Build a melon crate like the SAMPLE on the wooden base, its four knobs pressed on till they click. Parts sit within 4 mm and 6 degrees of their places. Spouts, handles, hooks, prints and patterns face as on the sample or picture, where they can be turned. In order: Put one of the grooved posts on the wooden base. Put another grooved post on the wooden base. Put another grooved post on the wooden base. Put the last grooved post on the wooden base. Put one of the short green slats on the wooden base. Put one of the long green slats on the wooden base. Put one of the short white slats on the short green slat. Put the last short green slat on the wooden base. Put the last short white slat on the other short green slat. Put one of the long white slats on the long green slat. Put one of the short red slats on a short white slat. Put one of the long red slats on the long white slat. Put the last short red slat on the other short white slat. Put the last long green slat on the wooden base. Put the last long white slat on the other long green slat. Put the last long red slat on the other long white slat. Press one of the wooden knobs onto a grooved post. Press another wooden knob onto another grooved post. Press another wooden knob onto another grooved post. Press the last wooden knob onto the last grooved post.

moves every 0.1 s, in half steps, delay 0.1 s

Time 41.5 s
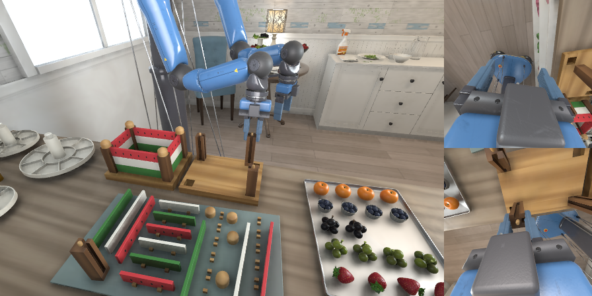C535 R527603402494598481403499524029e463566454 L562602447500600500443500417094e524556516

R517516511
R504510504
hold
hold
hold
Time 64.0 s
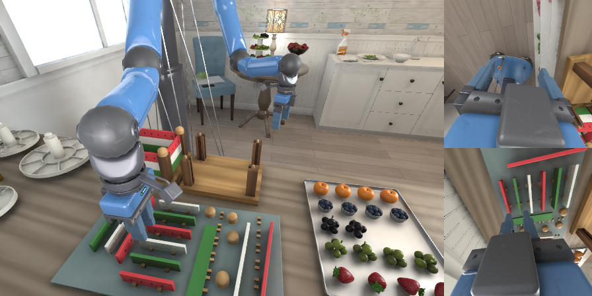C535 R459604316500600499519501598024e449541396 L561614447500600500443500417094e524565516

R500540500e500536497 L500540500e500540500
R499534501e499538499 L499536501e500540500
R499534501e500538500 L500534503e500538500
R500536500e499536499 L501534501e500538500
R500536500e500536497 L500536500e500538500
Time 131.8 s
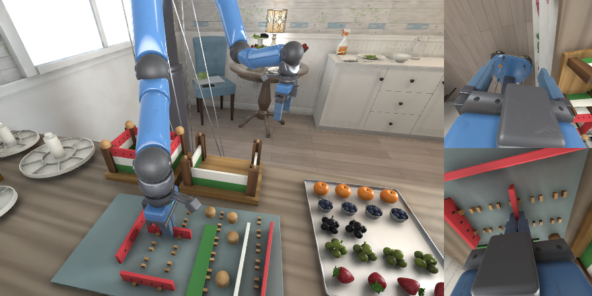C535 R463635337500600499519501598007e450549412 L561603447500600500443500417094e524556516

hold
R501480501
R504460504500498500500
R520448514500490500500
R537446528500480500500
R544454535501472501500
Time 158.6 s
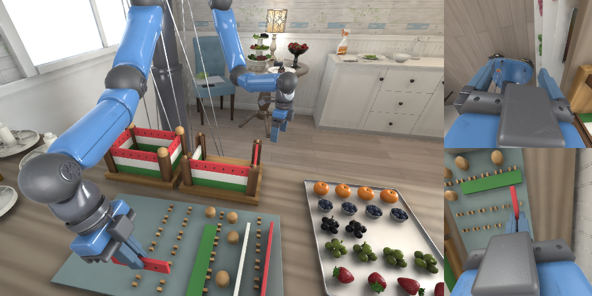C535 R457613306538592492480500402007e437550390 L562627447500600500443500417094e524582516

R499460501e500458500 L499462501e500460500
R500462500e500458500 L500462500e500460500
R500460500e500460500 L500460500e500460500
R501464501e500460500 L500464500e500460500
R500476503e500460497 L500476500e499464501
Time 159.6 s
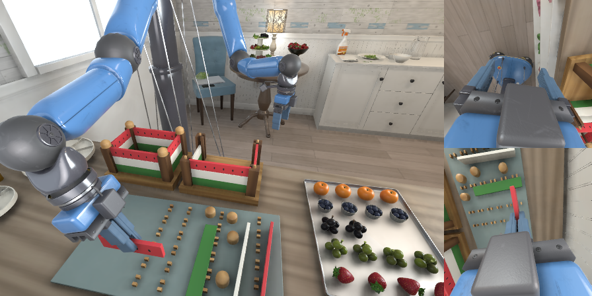C535 R457599306538592492480500402007e437533390 L561613447500600500443500417094e524566516

R500498503
R503498517
R509498537
R516498558
R518496575
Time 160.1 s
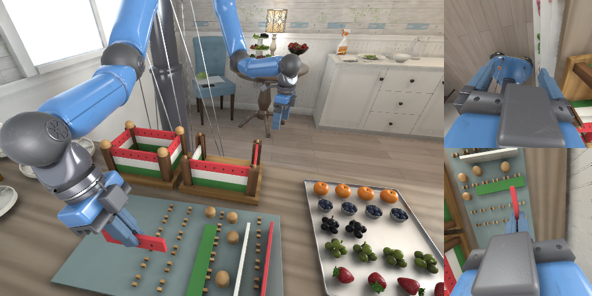C535 R458599310538592492480500402007e438541395 L561613447500600500443500417094e524566516

R520496588 L500498503
R524496598
R526496605
R524496606
R526498605
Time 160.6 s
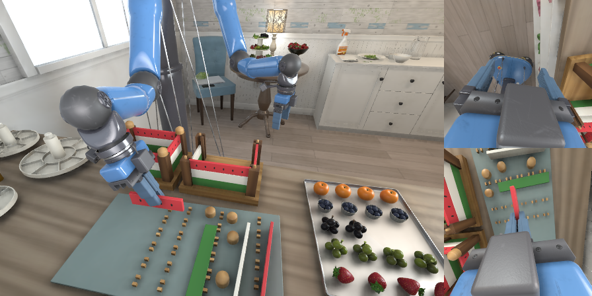C535 R464598334537592492480499402007e441563417 L562612447500600500443500417094e524566516

R526498605
R526498605
R524498603
R523498590501502499500
R517498571501510499500
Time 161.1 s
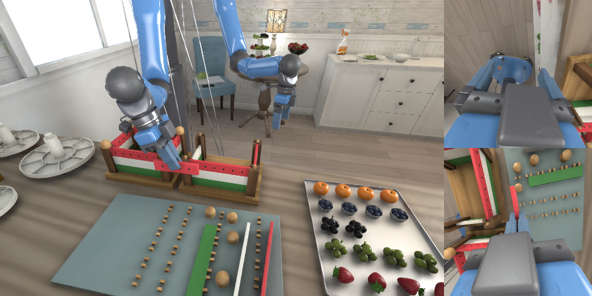C535 R470597363537592492480499402007e442575441 L562612447500600500443500417094e524566516

R513498549501518499500
R509498531501528499500
R504500521500534500500
R503500517500536500500
R503500517500536500500
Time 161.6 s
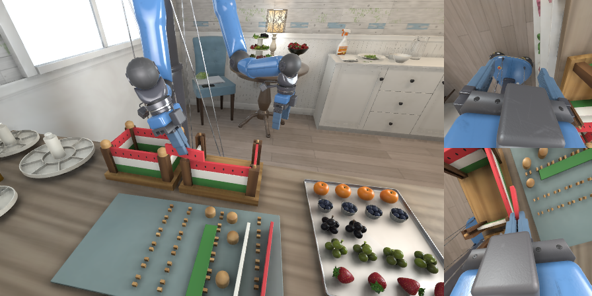C535 R473597376535592484460500408007e442579456 L561612447500600500443500417094e524566516

R503500520500536500500
R503498520500536500500
R503498517500534500500
R503500517500534500500
R501500518500536500500
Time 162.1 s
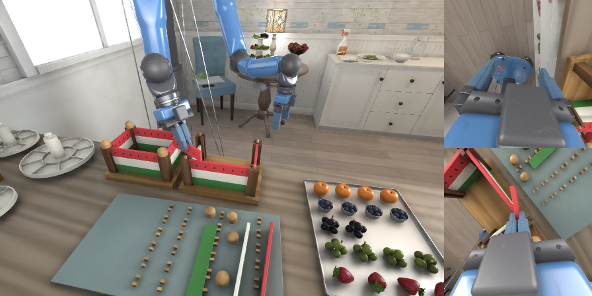C535 R474597381528592473431500428007e441580466 L561612447500600500443500417094e524566516

R501500518500536500500
R503498520500536500500
R503498520500536500500
R500500520500536500500
R500500520501536499500
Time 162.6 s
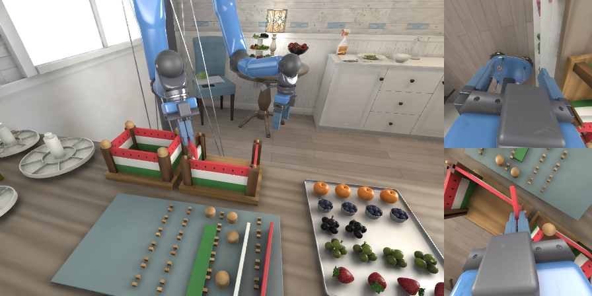C535 R474597386517592465410500456007e438580473 L561612447500600500443500417094e524566516

R501500521501536499500
R501500521500536500500
R503500520500536500500
R503500520500536500500
R501502521500536500500
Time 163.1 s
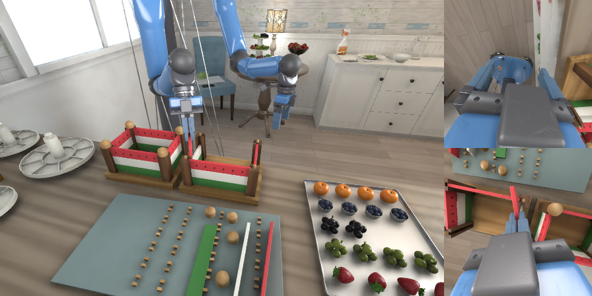C535 R475597392504592462401500490007e436579476 L561612447500600500443500417094e524566516

R500502523500536500500
R500502525500534500500
R501508524500526500500
R503514517500516500500
R503514511
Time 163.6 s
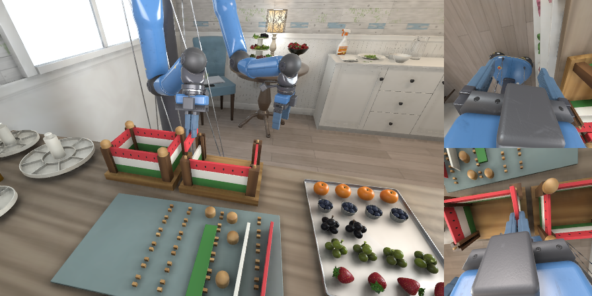C535 R475598398492592462402500522007e434579476 L562612447500600500443500417094e524566516

hold
hold
hold
hold
R500506500
R501512499501502499500
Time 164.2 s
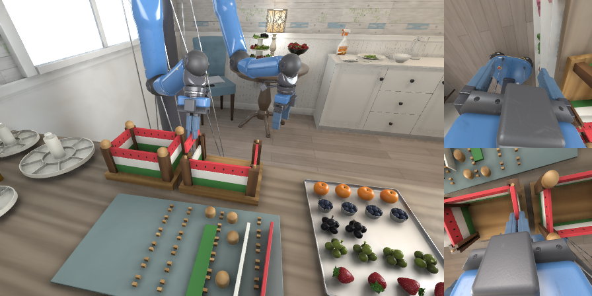C535 R475600400491592462403500524007e433579477 L562612447500600500443500417094e524566516

R501512499
R501512499499500499500
R500514500
R499514501
hold
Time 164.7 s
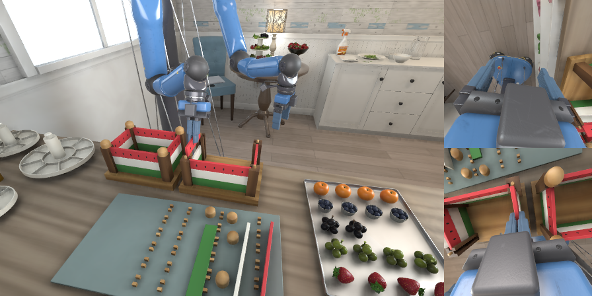C535 R476604399491592462403501525007e432579478 L562612447500600500443500417094e524566516

hold
hold
hold
R500510500
R500522500
R500528500
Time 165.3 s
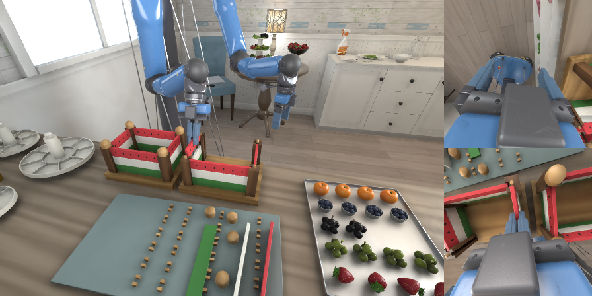C535 R476606399491592462403501525007e432579479 L562612447500600500443500417094e524566516

R500528500
R499522501
R499514501500500500513
hold
hold
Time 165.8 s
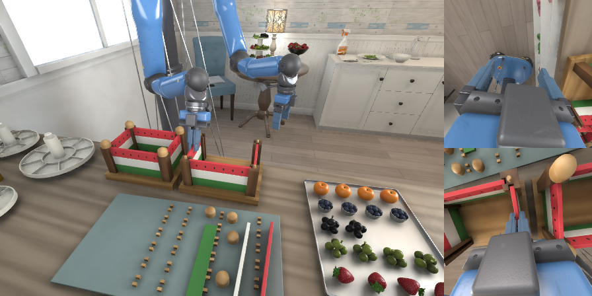C535 R475612399491592462403501525007e430579480 L562612447500600500443500417094e524566516

hold
hold
hold
R501480499
R504462496
R511456483
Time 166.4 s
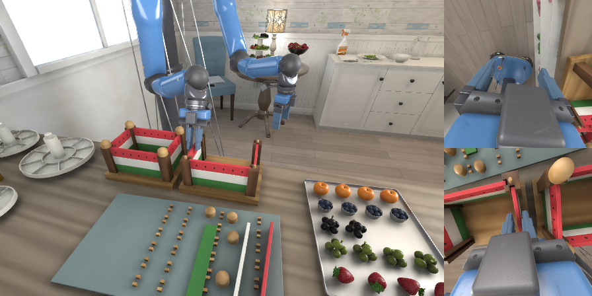C535 R476609399491592462403501525020e431579480 L561612447500600500443500417094e524566516

R521460465503500500480
R534476441506498500500
R544492422507498499500
R545500409507498499500
R541500405507498499500
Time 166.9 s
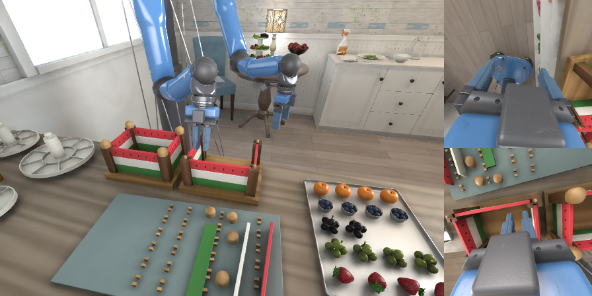C535 R484602384492594466403500524018e443580465 L562612447500600500443500417094e524566516

R532498402507498499500
R524500400507498499500
R515508400507498499500
R508516401506498497500
R500528401506496497500
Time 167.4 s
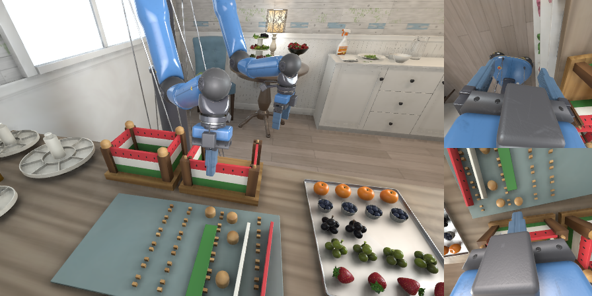C535 R492604356493596474402499522000e457573440 L562612447500600500443500417094e524566516

R493540405507496499500
R487550411507498499500
R484558417506498497500
R483560432504498499500
R486558449
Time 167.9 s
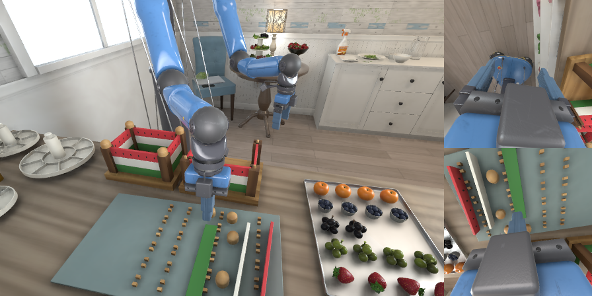C535 R489617331495598481402499520000e461561419 L562612447500600500443500417094e524566516

R491548472
R497536489
R499520499
hold
hold
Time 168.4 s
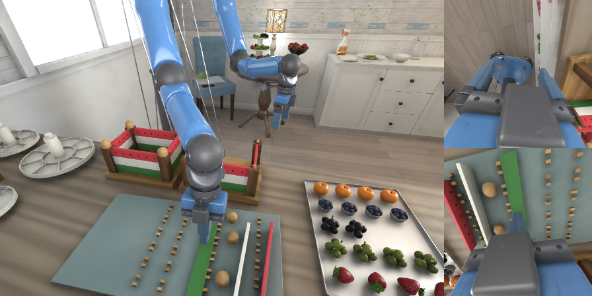C535 R488626326495598481402499519000e462554410 L562612447500600500443500417094e524566516

R501500501
R501500501501500499500
hold
R500508500
R500522500
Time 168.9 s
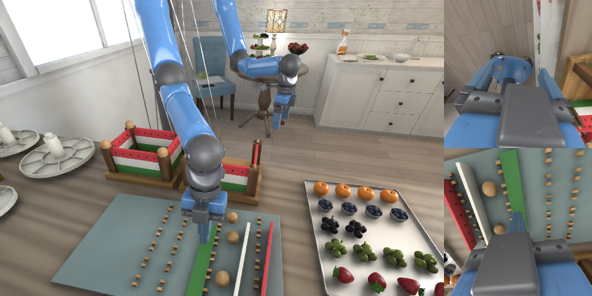C535 R488627326496598481402500519000e462555410 L562612447500600500443500417094e524566516

R499532501
R500536503499500499500
R501530501
R501520501
R500510500
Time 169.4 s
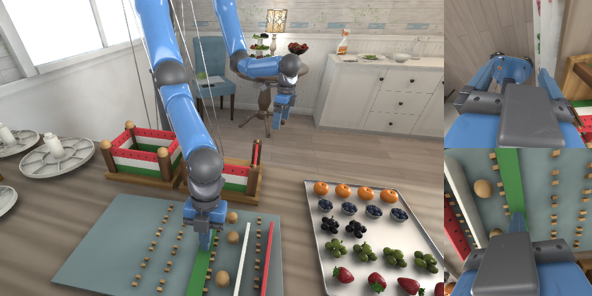C535 R488635326496598481402500519000e463553409 L562612447500600500443500417094e524566516

R499504501
hold
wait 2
R500502500
hold
R497502500
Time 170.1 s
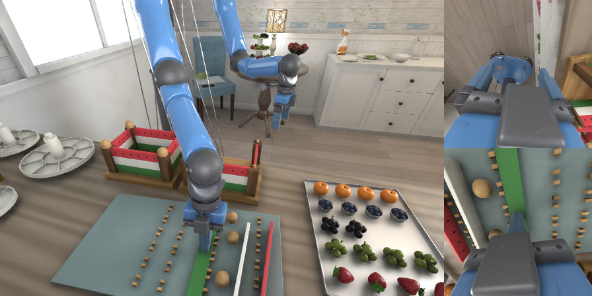C535 R488636326496598481402500519000e463552408 L562612447500600500443500417094e524566516

R494502500
R489502503
R482502504
R479502504
R477502506
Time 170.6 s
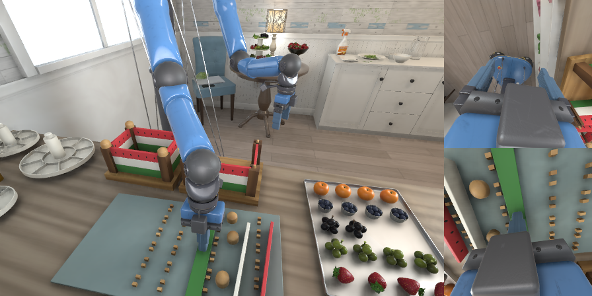C535 R486636326497598481402500519000e462554409 L562612447500600500444500417094e524566516

R480502506
R486504503
R492504500
hold
hold
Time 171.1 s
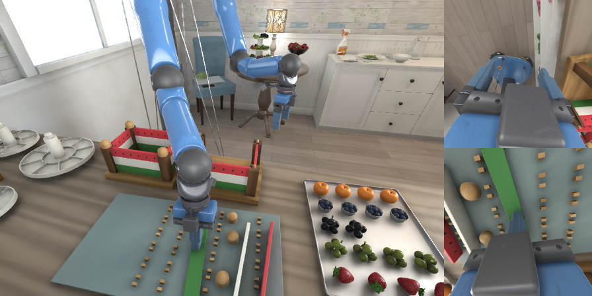C535 R482636327497598481402500519000e459556411 L562612447500600500444500417094e524566516

R497488500
R497472500500500500540
R499460499500500500540
R499454499500500500540
R499458499500500500540
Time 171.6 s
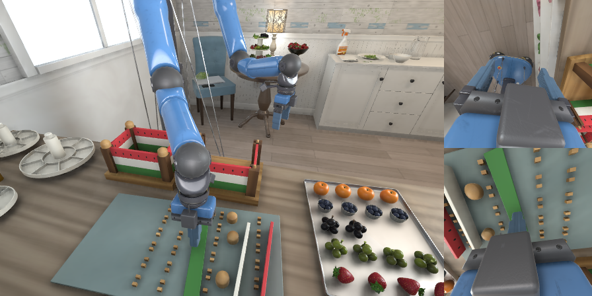C535 R481631327497598481402500519000e459558413 L561612447500600500443500418094e524566516

R499470499500500500540
R499486499500500500532
R499496499
hold
hold
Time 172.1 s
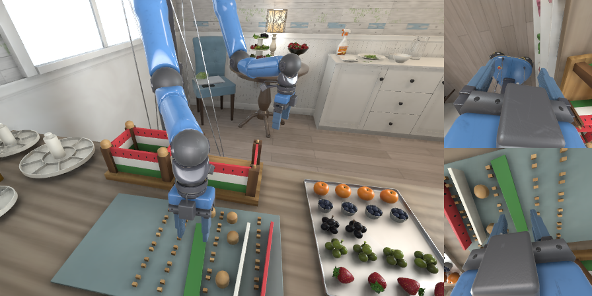C535 R481624327497598481402500519051e458559414 L562612447500600500443500417094e524566516

R507510507500500500494
R511522511500498500500
R511526511501486501500
R507524507501476501500 L500500500
R504532504500482500500
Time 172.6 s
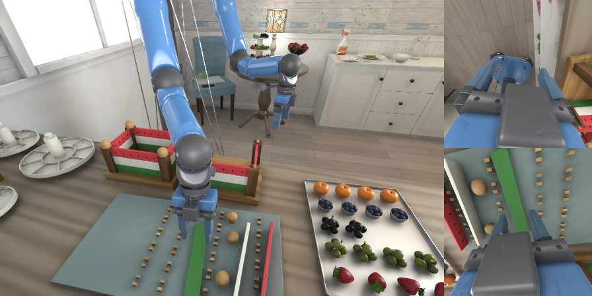C535 R483628328497598481401500515045e459559414 L562612447500600500443500417094e524566516

R501540501
R500534500
R500524500
R500512500
hold
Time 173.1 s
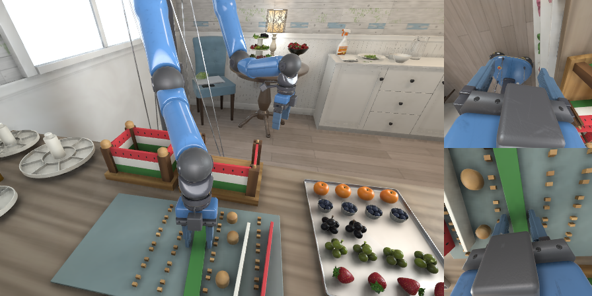C535 R484637329498598481400500507045e459558413 L561612447500600500443500417094e524566516

hold
R499498501500500500460
R499498501500500500460
R500500500500500500460
hold
hold
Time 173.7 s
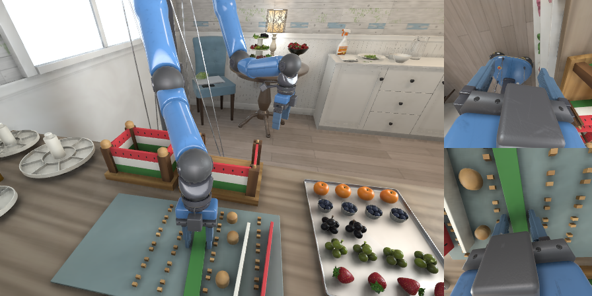C535 R483637329498598481400500507045e459558413 L561612447500600500443500417094e524566516

R500498500500500500465
hold
hold
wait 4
R500480500 L500486486500500500460
R500454500 L501470467500500500460
